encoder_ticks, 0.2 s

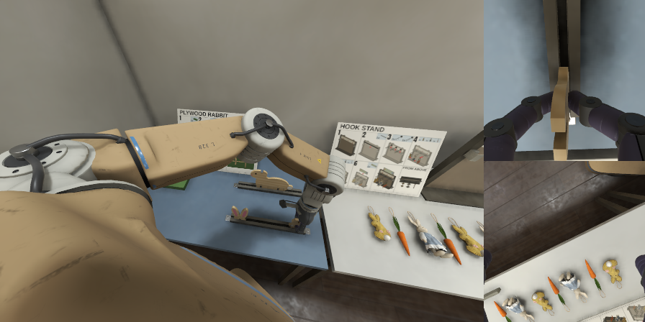R joints -30 146 28 97 -64 43 47, 391 -391 369, 0 0 -100, 0 100 0, 126, tips 0 -74 146, 0 74 147. L joints 84 -10 -121 58 -61 9 13, 407 55 52, 0 1 -100, 86 51 0, 1, tips 0 9 145, 0 -9 146. Torso joints 546. Base. Head 40 46. Camera 81 50 657, 53 45 -72, 64 -76 0
1708,3713,2362,3153,1317,2537,2578,126,0,-74,146,0,74,147,3000,1929,668,2711,1357,2149,2201,1,0,9,145,0,-9,146,546,0,0,2048,2505,2570

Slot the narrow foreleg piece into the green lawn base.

1708,3713,2362,3153,1317,2536,2579,126,0,-74,146,0,74,147,3056,1957,718,2783,1308,2150,2247,0,0,-14,131,0,26,123,546,0,0,2048,2503,2570
